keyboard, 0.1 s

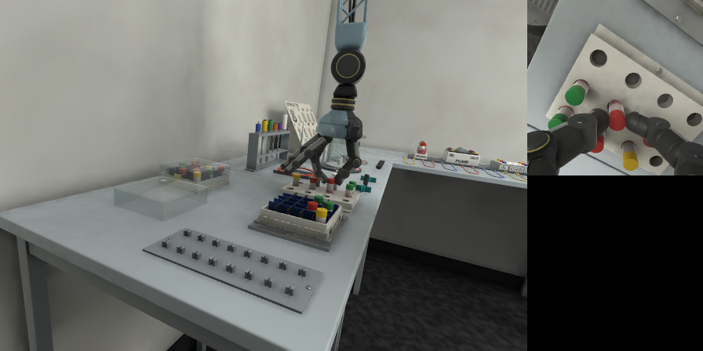R 202 169 762, 0 100 0, -100 0 -6, 15, tips 0 -18 176, 30 127 155, 0 20 177, -30 127 155. Camera 235, 2 23 97, 100 -9 0

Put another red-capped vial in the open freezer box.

> a5 r14 s11 e2 x15
